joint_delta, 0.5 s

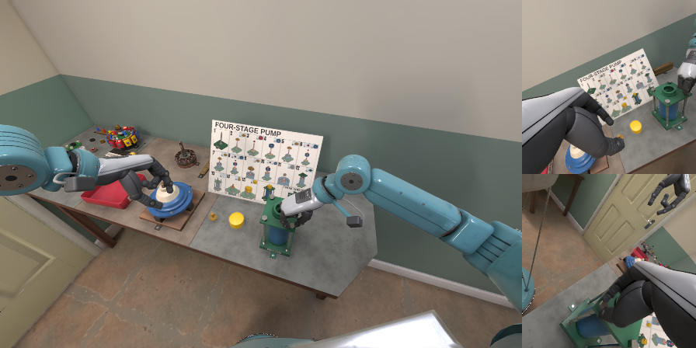R joints 31 49 -42 118 71 -68 -27, 374 -158 191, 0 0 -100, 28 96 0, 3, tips 10 34 124, 17 59 126, 6 45 63. L joints 68 59 -62 125 73 -62 45, 418 141 341, -14 -31 -94, -91 42 0, 15, tips 15 -26 125, 15 -68 126, 7 -44 74. Torso joints 426. Base. Camera 113 -16 684, 68 -14 -72, -20 -98 0

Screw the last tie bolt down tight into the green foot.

R496501500503495503507510t502491500i499508499m500500501 L500500500500500500500499t500500500i500500500m500500500 B500500500
